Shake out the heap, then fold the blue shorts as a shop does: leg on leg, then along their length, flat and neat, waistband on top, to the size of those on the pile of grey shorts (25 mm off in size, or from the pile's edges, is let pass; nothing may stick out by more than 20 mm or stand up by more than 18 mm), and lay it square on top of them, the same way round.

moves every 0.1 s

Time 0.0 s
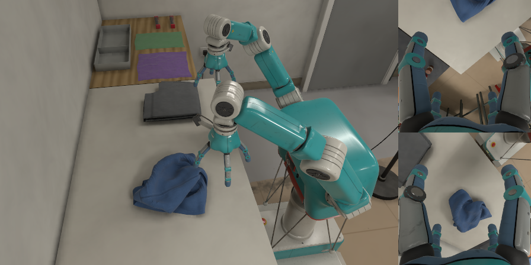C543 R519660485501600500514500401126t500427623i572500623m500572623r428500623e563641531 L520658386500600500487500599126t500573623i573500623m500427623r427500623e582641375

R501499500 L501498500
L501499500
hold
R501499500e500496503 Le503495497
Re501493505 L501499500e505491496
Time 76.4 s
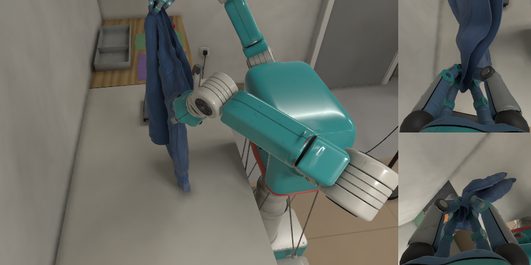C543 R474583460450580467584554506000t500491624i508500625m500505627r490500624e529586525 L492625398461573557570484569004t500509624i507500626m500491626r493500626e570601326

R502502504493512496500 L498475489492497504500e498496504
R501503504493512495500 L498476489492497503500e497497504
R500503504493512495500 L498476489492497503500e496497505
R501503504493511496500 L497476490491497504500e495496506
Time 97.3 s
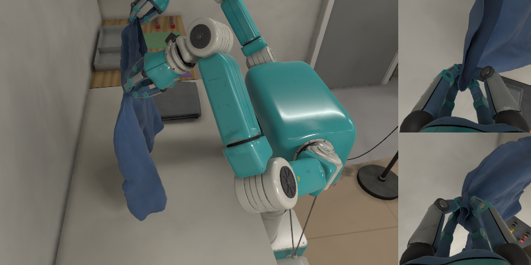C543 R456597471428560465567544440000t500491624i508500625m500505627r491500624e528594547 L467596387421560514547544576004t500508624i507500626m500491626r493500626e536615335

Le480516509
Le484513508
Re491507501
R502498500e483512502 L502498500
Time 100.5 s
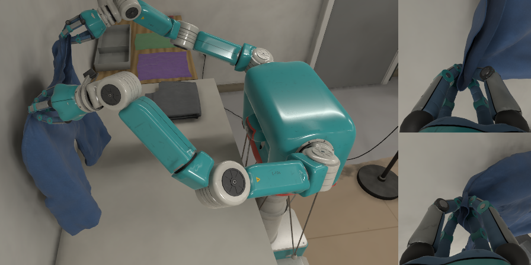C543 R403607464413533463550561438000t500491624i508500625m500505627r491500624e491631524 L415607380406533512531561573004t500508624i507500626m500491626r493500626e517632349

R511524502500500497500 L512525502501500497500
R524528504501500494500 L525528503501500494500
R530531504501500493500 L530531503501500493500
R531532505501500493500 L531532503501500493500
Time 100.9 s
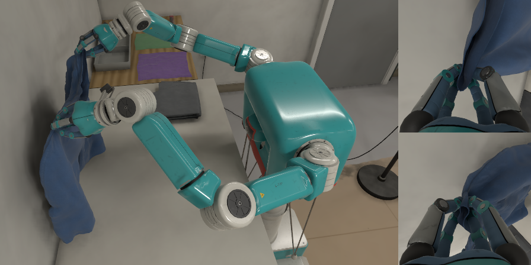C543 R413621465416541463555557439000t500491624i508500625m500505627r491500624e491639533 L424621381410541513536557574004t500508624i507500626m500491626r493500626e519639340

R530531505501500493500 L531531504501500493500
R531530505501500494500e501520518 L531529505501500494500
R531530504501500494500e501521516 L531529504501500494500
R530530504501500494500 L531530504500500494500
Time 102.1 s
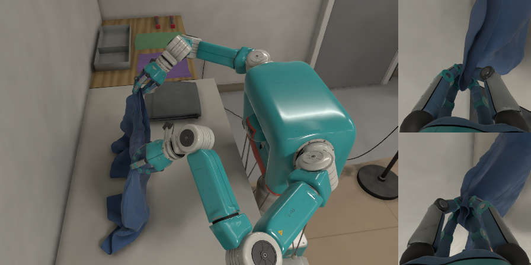C543 R451662470430563466568543440000t500491624i508500625m500505627r491500624e495658553 L463662386423562514549543576004t500508624i507500626m500491626r493500626e533658320

R528527504501500494500 L529527504500500494500
R527526504501500494500 L528526504501500494500
R526526504501500494500 L527526503501500494500
R526525504501500495500 L526525503501500494500
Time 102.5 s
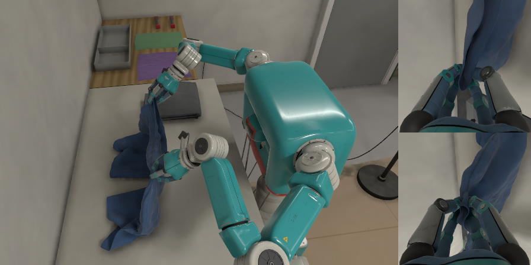C543 R463674472435569466571538441000t500491624i508500625m500505627r491500624e497664556 L474674388429568515552538577004t500508624i507500626m500491626r493500626e537662317

R526524504501500495500 L526524504501500495500
R525524504500500495500 L525524504500500495500
R524523503500500495500 L525523503500500495500
R523523503501500495500 L524522503501500495500
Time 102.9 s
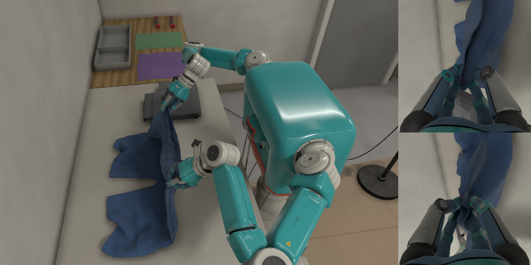C543 R473685473440573467573533441000t500491624i508500625m500505627r491500624e499669559 L485685389434573515555533577004t500508624i507500626m500491626r493500626e540666315

R522520503501500495500 L522520503501500496500
R516514502 L515514502500500497500
R510508502501500498500 L509507502500500498500
R507505501 L507505503500501498500e497523506
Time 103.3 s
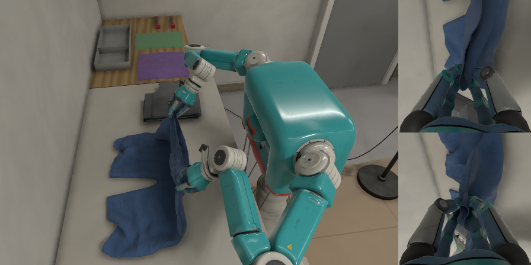C543 R479691474443576468575531441000t500491624i508500625m500505627r491500624e500673559 L491691390436576516556531577004t500508624i507500626m500491626r493500626e542669314

R507505501500499498500 L507505502e494549515
R507505499500499499500e501520495 L505503503500501500500e491572531
R507504499500499499500e502546482 L503502502e490586551
R505504501500500498500e504551478 L504504498500499498500e495574554
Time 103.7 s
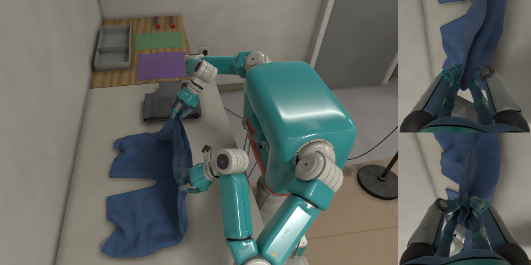C543 R482693474445577467576529442000t500491624i508500625m500505627r491500624e501682556 L493693391438576517557530576004t500508624i507500626m500491626r493500626e539697327

Re504530487 L504504497e499538532
R501499502500501500500 L502500499500499499500
hold
R501499500
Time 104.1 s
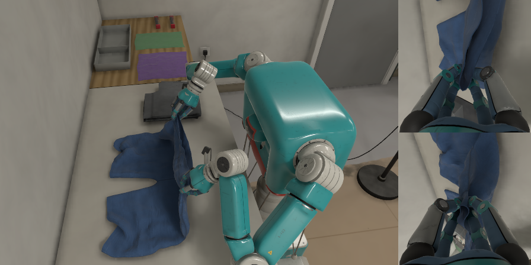C543 R482694475445577467576528441000t500491624i508500625m500505627r491500624e502690553 L493694390439577516557528577004t500508624i507500626m500491626r493500626e539706335

hold
hold
hold
B493500501
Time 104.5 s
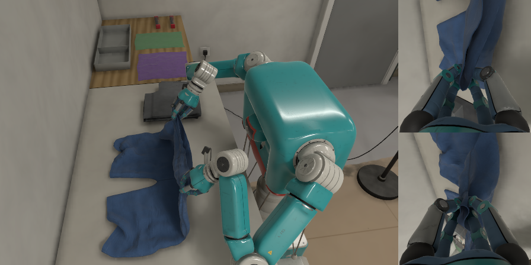C543 R482694475445577467576528441000t500491624i508500625m500505627r491500624e502690553 L493694390439577516557529577004t500508624i507500626m500491626r493500626e539706335

B479500501
B464500501
B454500501
B451500501
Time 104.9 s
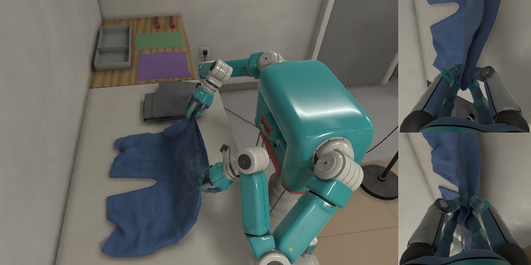C543 R499694477445577467576529441000t500491624i508500625m500505627r491500624e515690555 L510694393439577516557529577004t500508624i507500626m500491626r493500626e552706337

L500499500 B455500501
B465500501
B480500501
hold
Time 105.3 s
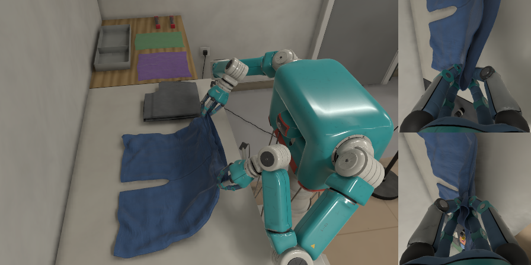C543 R511694479445577467575529441000t500491624i508500625m500505627r491500624e530690557 L522694394439577516557529577004t500508624i507500626m500491626r493500626e567706339

hold
hold
hold
hold
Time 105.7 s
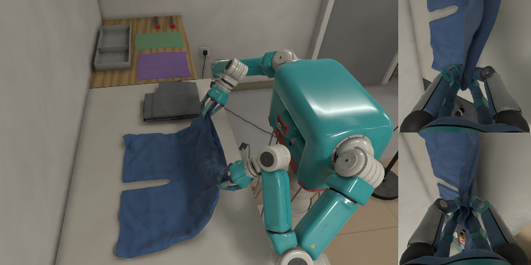C543 R511694479445577467576529441000t500491624i508500625m500505627r491500624e530690557 L522694394439577516557529577004t500508624i507500626m500491626r493500626e567706339

hold
hold
hold
hold
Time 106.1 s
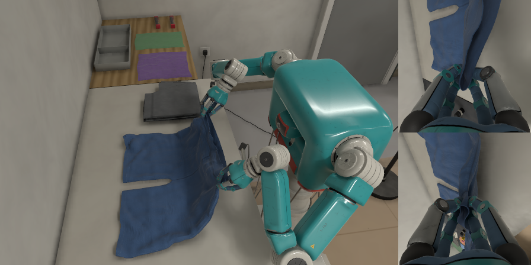C543 R511694478445577467576529441000t500491624i508500625m500505627r491500624e530690557 L522694394439577516557529577004t500508624i507500626m500491626r493500626e567706339

hold
R501498500
hold
hold
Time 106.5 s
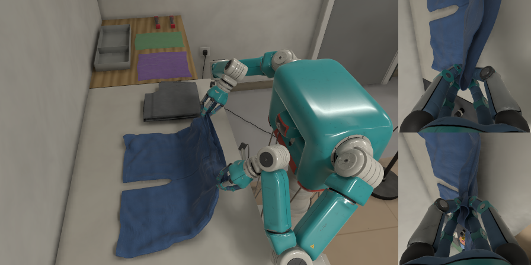C543 R511694478445577467576529441000t500491624i508500625m500505627r491500624e530690557 L522694394439577516557529577004t500508624i507500626m500491626r493500626e567706339

hold
hold
hold
hold
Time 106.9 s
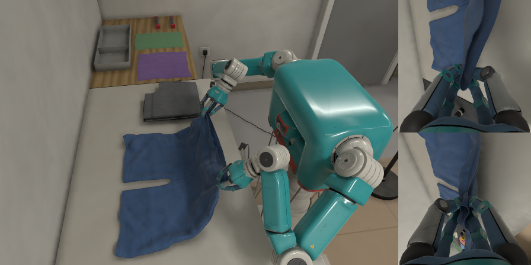C543 R511694478445577467576529441000t500491624i508500625m500505627r491500624e530690557 L522694394439577516557529577004t500508624i507500626m500491626r493500626e567706339

hold
L500499500 B499500500
R499499500 L499499500 B498500500
R497498500 L497498499 B496500500
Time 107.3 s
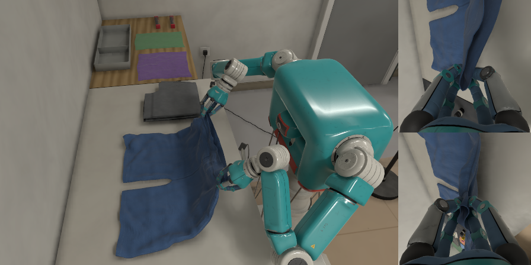C543 R511694478445577467576529441000t500491624i508500625m500505627r491500624e530690557 L522694394439577516557529577004t500508624i507500626m500491626r493500626e568706339

R494498500 L495498499 B494500500
R493498499 L493498499 B492500500
R491498498 L491498499 B490500500
R489498498 L489498499 B488500500
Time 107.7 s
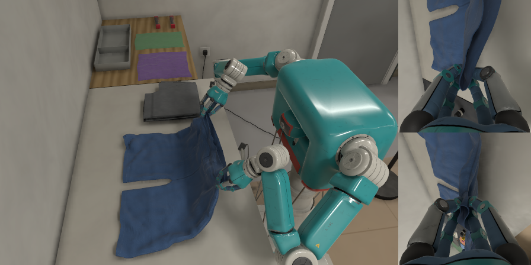C543 R510694478445577467576528441000t500491624i508500625m500505627r491500624e533689557 L522694394439577516557529577004t500508624i507500626m500491626r493500626e570705339

R488498498 L488498498 B487500500
R487499498 L487499498 B486500500
R486499498 L486499498 B485500500
R486498498 L485498498e497499503 B484500500
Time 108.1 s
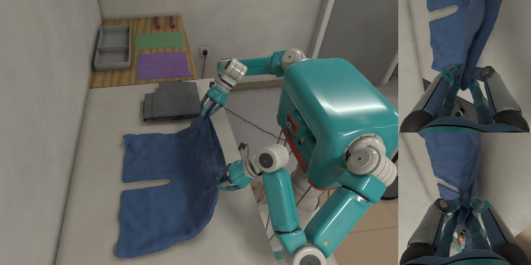C543 R510694478446577467576528441000t500491624i508500625m500505627r491500624e539689558 L521694394439578516557529577004t500508624i507500626m500491626r493500626e575704340

R485498498 L485498497 B484500500
R485498498 L485498498 B484500500
R485499498 L485498498 B484500500
R486498498 L486498498 B485500500
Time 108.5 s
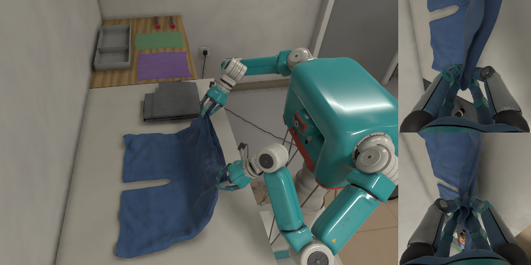C543 R510694478446577467576528441000t500491624i508500625m500505627r491500624e545688558 L521694394439577516557529577004t500508624i507500626m500491626r493500626e581703342

R488498498 L488499498 B486500499
R488498498 L488499498 B487500499
R490498499 L490498499 B489500499
R492498499 L492498499 B491500499
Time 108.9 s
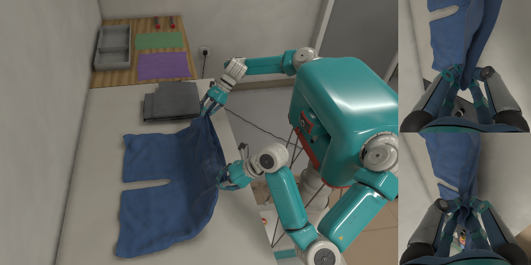C543 R510694479445577467576529441000t500491624i508500625m500505627r491500624e550688557 L521694394439577516557529577004t500508624i507500626m500491626r493500626e585701343

R494499499 L493499499 B493500499
R496499500 L495499500 B494500499
R498499500 L498498500e499502503
hold
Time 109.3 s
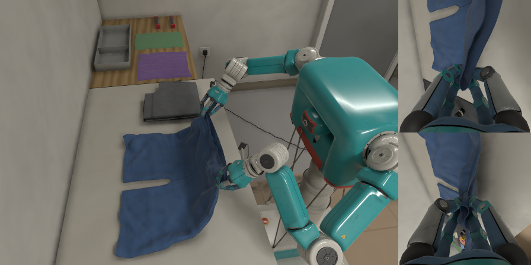C543 R510694479445577467576529441000t500491624i508500625m500505627r491500624e552688557 L521694394439577516557529577004t500508624i507500626m500491626r493500626e586701344

hold
hold
hold
B500500500
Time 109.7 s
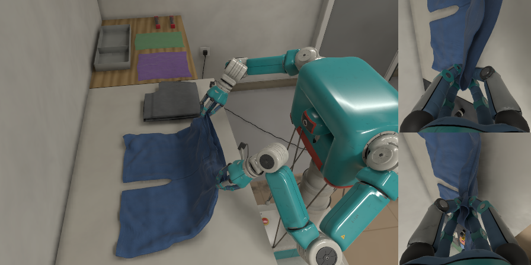C543 R510694478445577467576529441000t500491624i508500625m500505627r491500624e552688557 L521694394439577516557529577004t500508624i507500626m500491626r493500626e586701344

hold
hold
hold
hold
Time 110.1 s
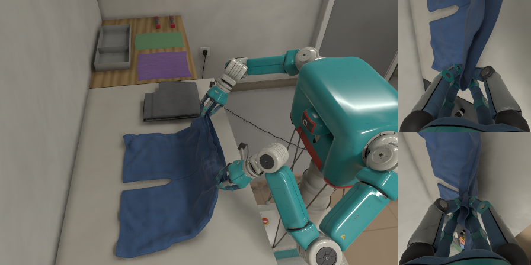C543 R510694478445577467576529441000t500491624i508500625m500505627r491500624e552688557 L521694394439577516557529577004t500508624i507500626m500491626r493500626e586701344

hold
hold
R505503501500500499500 L505504501500500499500e504498494
R510509502500500498500 L510510502500500498500e508496487
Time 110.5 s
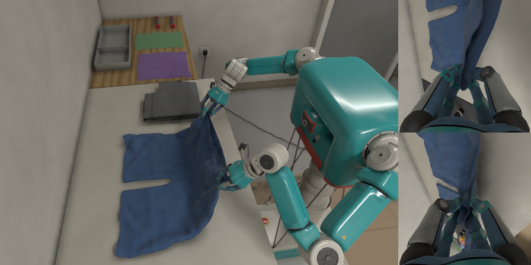C543 R511695479446578467576528441000t500491624i508500625m500505627r491500624e552688558 L522696394440578516557528577004t500508624i507500626m500491626r493500626e587701343

R512513502501500498500 L513513502500500498500e510496485
R513514502501500498500 L514513502501500498500e511497486
R513515502500500497500 L514514501501500498500e511501490
R513515502500500497500 L514515501501500497500
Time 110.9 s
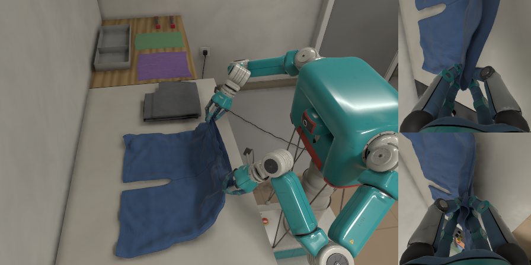C543 R517702479449580468577525441000t500491624i508500625m500505627r491500624e555692559 L528702395442580517558526577004t500508624i507500626m500491626r493500626e591700337

R514516502 L515516502501500497500
R514517502501500498500 L515516502500500497500
R515518502501500497500 L515517502500500497500
R515517502500500497500 L515518502500500497500
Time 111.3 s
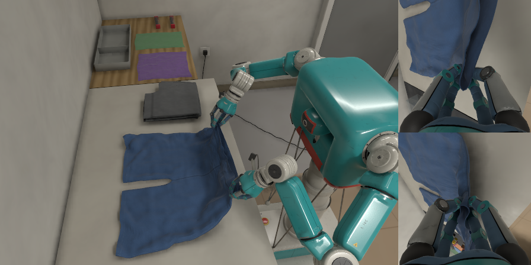C543 R523710480452582469578523441000t500491624i508500625m500505627r491500624e558696561 L534710396445582517559523578004t500508624i507500626m500491625r493500626e596704336

R514518502500500497500 L515518502501500497500
R514518502501500496500 L514518502501500497500
R514518502501500496500 L513518502500501497500e514512501
R513518502500500497500 L513518502500501497500
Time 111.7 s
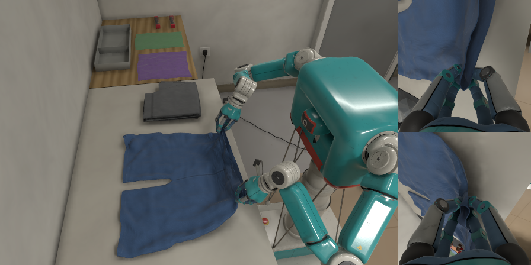C543 R528719481456584469579520442000t500491624i508500625m500505627r491500623e562701563 L540719397449584518560520577004t500508624i507500626m500491625r493500626e602709336

R512518502500500497500 L513518502501500497500
R512517502501500497500 L513517502501499497500
R512516501501500497500 L512516502500500497500
R511515502 L511515502500500497500
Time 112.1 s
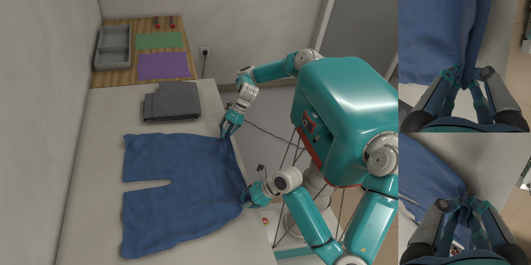C543 R533727482459586470579517442000t500491624i508500625m500505627r491500624e566705564 L545727398453586518561517577004t500508624i507500626m500491625r493500626e607712336

R510514502500500498500 L510514501500500497500
R509512502500500497500 L509512501
R506507501 L506507501
L503502500
